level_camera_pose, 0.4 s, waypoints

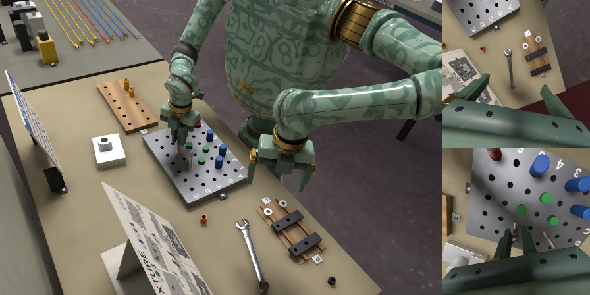R -61 741 789, -1 100 -1, 91 1 -42, 20. L 184 582 503, 1 100 0, 99 -1 -10, 107. Base. Camera 1681, 7 69 72, 99 -10 0
R485685447499600499591501458020 L546645376501600500599499490107 B500500500

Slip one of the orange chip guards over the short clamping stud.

R482671450499600500591501458020 L522660381501600500596499472028
